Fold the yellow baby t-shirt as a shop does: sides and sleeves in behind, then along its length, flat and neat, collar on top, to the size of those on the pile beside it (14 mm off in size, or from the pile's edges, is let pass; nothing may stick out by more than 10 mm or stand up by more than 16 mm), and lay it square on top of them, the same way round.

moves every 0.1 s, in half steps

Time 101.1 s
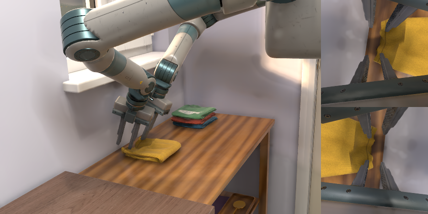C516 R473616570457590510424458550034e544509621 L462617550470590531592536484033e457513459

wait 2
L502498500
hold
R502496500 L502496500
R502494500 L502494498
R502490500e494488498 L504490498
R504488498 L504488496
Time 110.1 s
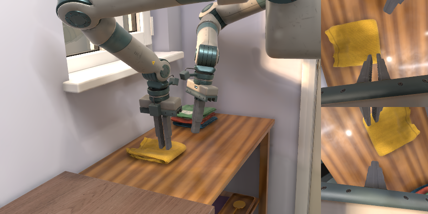C516 R525609551483598499457493590000e555515628 L498614531506599512587500451014e456495468

R524496495504536510500e506536490 L508498500498500500505
R520498493502534510500 L508498502
R518498491502532510500 L508500502498500502500
R518498489502530510500 L510500504
R518498489502530512500 L512500506496500502503
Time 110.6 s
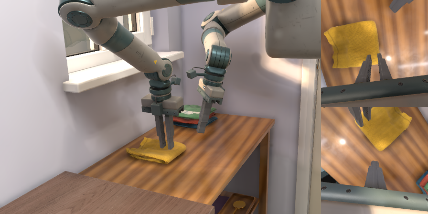C516 R529608550476597506481489598000e557523626 L500613531506599510587500451019e456495470

R516500490502530512500 L512500508496500502500
R516500490502530514500 L512502508496500502500
R514500490500530514500 L514502510496500504500
R514500490500530516500e509544480 L514502508496500504503
R514500492500530516500 L514502510494500504500
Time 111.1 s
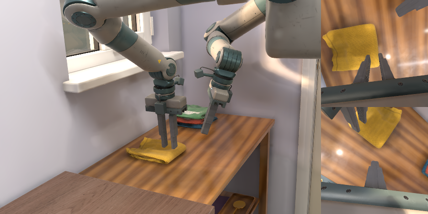C516 R532608548469594513506488599000e559533622 L502614533504600507587500451025e458496476

R514500492500528516500 L512502510
R514500492499528518500 L512502510494500502500
R512500490499528518500 L512502510496500502500
R512500490499528518500 L514504510496500504500
R512500492499528518500 L512504508496500504500
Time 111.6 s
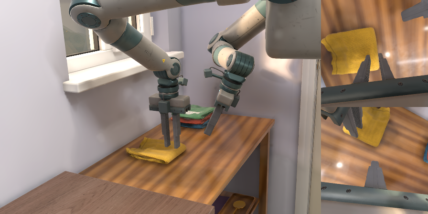C516 R535609546461590519527491596000e562544617 L504615536502600503587500451025e460496481

R512502494499526520500e517542476 L510504508
R510502494499526520500e517540476 L510502508496500502500
R508502494497524522500e517538476 L508502506496500502500
R508502494497524520500e519538479 L508500506
R508502496498516516500e514526484
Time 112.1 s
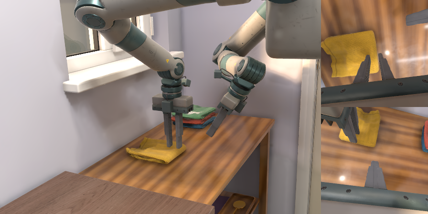C516 R537609545453584526545498589000e566553612 L506616538500600500587500451025e462497486

Re508512492
hold
hold
hold
L502502498500500500503
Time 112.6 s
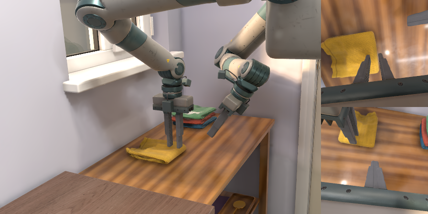C516 R537610545451583527549500587000e567554611 L506616538500600500587500451025e462497486

L502506500
L500512500
L500514500
L500516500
L500516498
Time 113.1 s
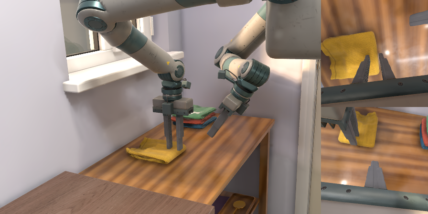C516 R537610545451583527549500587000e567554611 L506618538500600500587500451028e463499487

L500516498
L500516498
L502516498
L502516498
L502514498
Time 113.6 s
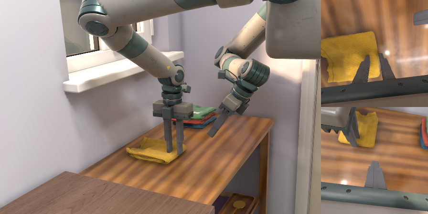C516 R537610545451583527549500587000e567554611 L506622538500600500587500451028e463502487

L502512500
L502508500
L502506498
L500504498
hold
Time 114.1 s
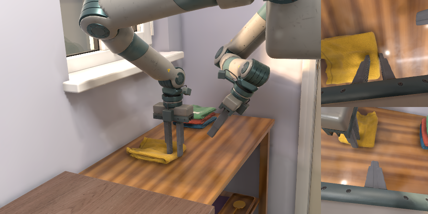C516 R537610545451583527549500587000e567554611 L506624538500600500587500451028e464503487

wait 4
L502502498
L504502496500500500497
hold
L508502494500500500496
hold
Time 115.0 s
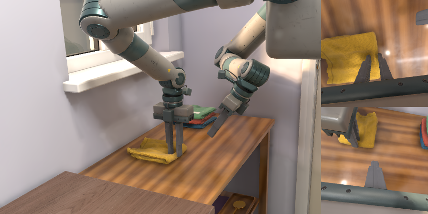C516 R537610545451583527549500587000e567554611 L506624538500600500587500451021e464503487

L510502494500500500495
L508502494
L508502494498500500496
L508500492
L508500492498500498496
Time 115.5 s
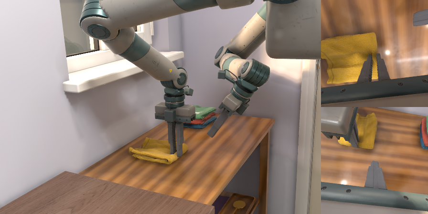C516 R537610545451583527549500587000e567554611 L507624538499600500587500451009e464504488

L508502494500500498500
L508502494
hold
hold
hold
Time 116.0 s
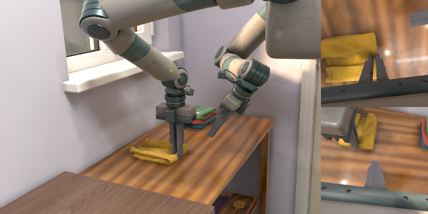C516 R537610545451583527549500587000e567554611 L508624537500600500587500451009e464504487

L502502496500500500497
hold
hold
L502500498
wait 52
L502498498
L500494498
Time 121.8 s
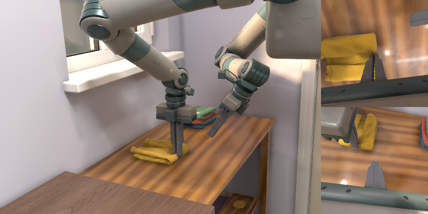C516 R537610545451583527549500587000e567554611 L508624537500600500587500451004e464504487

L500490498
L498486500
L498480500
L498476500
L498474500
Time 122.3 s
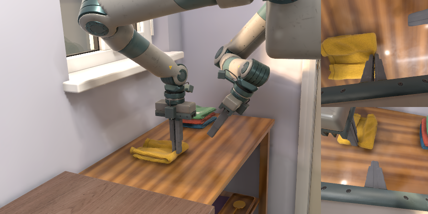C516 R537610545451583527549500587000e567554611 L508620537500600500587500451004e463502487

L498470502
L496466502
L494464504
L494462502e496466500
L492458504
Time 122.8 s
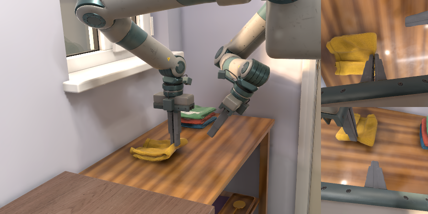C516 R537610545451583527549500587000e567554611 L507614538500600500587500451004e462496486

L492452504
L490448506
L488444506
L486442508
L484438508
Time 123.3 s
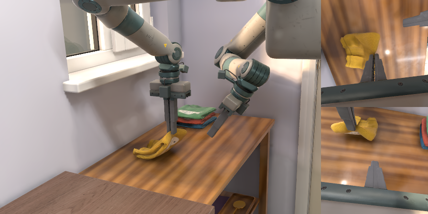C516 R537610545451583527549500587000e567554611 L504603539500600500587500451003e461487485

L484436510
L486436508
L488438508
L490440504
L490442504
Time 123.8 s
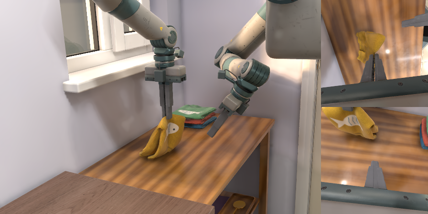C516 R537610545451583527549500587000e567554611 L501590541500600500587500451003e460478483

L494444502e500456490
L494446504
L496448502498498500500
L496450502
L496454502500496500500
